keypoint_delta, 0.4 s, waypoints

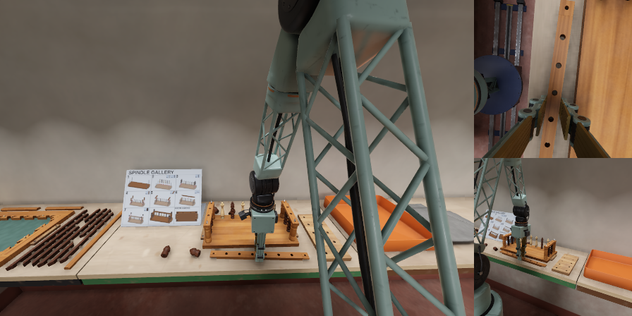R 93 607 493, 0 100 0, 2 0 100, 27. Base. Head -21 20. Camera 1482, 0 34 94, 100 0 0

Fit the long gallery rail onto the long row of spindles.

R500488500501500527499500472
